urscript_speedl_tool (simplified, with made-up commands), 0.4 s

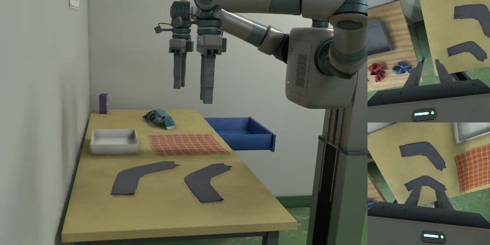R -8 225 1470, 0 100 0, 27 0 96, 44. L 68 196 1068, 1 100 -1, -10 1 100, 45. Base. Camera 708, 1 24 97, 100 -4 0

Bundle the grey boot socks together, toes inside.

right: speedl(in_tool([0.037, 0.065, 0.180, 0.00, 0.00, 0.47]), a=5)
right: rq_move(167)
left: speedl(in_tool([0.143, 0.145, 0.177, 0.00, 0.01, 0.08]), a=5)
left: rq_move(166)
set_base([0.000, 0.000, 0.000])
